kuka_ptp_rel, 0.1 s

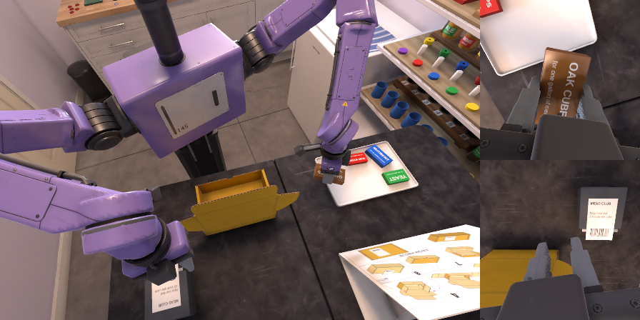R joints 159 41 36 112 -30 -85 79, 472 -220 295, 17 -3 -98, -16 -99 0, 28. L joints 149 33 17 123 -54 -55 107, 447 260 119, 12 11 -99, 64 -77 -1, 46. Torso joints 839. Base. Camera 591 -117 760, -46 23 -85, 55 83 -7

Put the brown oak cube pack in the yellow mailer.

L: PTP_REL {A1 -0.20, A2 -1.69, A3 3.42, A4 1.59, A5 0.86, A6 -0.14, A7 -0.53}
L: GRIP(36.3)
